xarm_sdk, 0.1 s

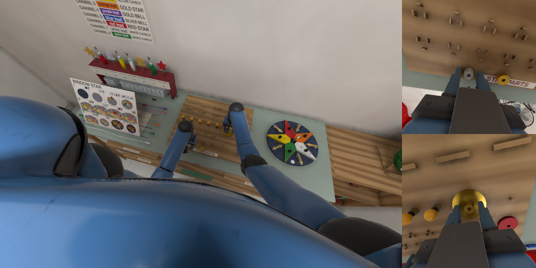R 570 -40 33, 0 0 -100, 0 -100 0, 42. L 397 180 31, 0 0 -100, 0 -100 0, 38. Base. Camera 91 17 851, 44 12 -89, 27 -96 0
right.set_servo_cartesian([570.4, -39.8, 33.4, -179.9, -0.1, -0.2])
right.set_gripper_position(384)
left.set_servo_cartesian([397.4, 180.2, 30.8, -180.0, -0.1, -0.2])
left.set_gripper_position(341)
base.move(0.0, 0.0, 0.0)

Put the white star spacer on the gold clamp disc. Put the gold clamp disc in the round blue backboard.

right.set_servo_cartesian([570.8, -39.7, 27.6, -179.9, -0.2, -0.2])
left.set_servo_cartesian([397.2, 180.1, 25.3, -180.0, -0.2, -0.2])
base.move(0.0, -0.1, 0.0)
